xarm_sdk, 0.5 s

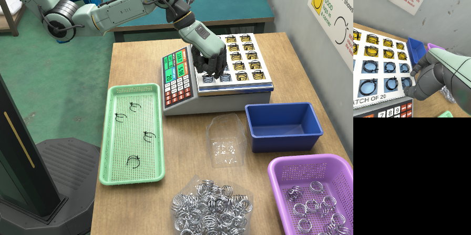R 227 -652 152, 0 0 -100, -12 -99 0, 20, tips 19 29 149, 20 84 150, 8 52 88, -13 48 79. Base. Camera -580 -956 822, 62 33 -71, 43 -90 -4
arm.set_servo_cartesian([227.0, -652.4, 151.8, -179.9, 0.0, -6.8])
arm.set_gripper_position(148)
arm.move_thumb(19.5, 29.0, 148.6)
arm.move_index(19.7, 84.1, 150.3)
arm.move_middle(8.2, 52.1, 87.6)
arm.move_ring(-13.4, 48.4, 78.5)
base.move(0.0, 0.0, 0.0)

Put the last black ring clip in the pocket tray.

arm.set_servo_cartesian([192.0, -587.6, 195.2, -180.1, 0.0, -6.8])
arm.set_gripper_position(301)
arm.move_thumb(19.3, 13.6, 148.7)
arm.move_index(19.8, 98.2, 150.4)
arm.move_middle(8.0, 52.5, 89.2)
arm.move_ring(-13.4, 48.4, 78.8)
base.move(0.1, 0.1, 0.0)
